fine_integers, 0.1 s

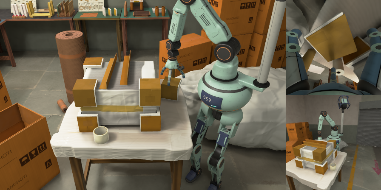R 49 -347 -1, 0 0 -100, 85 -53 0, 142, tips 0 -90 142, 80 46 140, -81 46 140. Base. Camera 1307 652 884, -59 -60 -54, -71 70 -1
4856,-34655,-134,-27418,-15273,-4,14210,0,-9014,14184,8015,4590,14029,-8054,4627,14016,0,0,0

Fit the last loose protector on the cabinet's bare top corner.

4919,-34157,-1934,-27468,-15162,-11,14210,0,-8014,14684,7015,3990,14729,-6954,4027,14716,6,26,1
